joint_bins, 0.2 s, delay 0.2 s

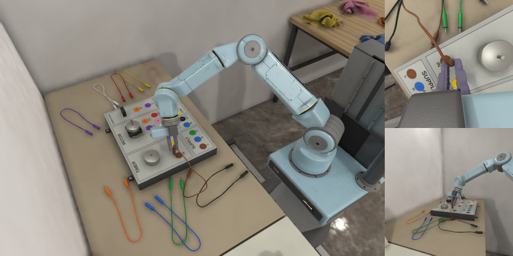R joints 65 50 49 87 -26 73 -118, 546 -248 95, 14 49 -86, 96 -27 1, 10. Torso joints 428. Base. Camera 795 353 918, -32 -59 -74, -87 49 -2

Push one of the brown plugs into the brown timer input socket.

133 123 130 136 131 123 129 0 128 128 128 128
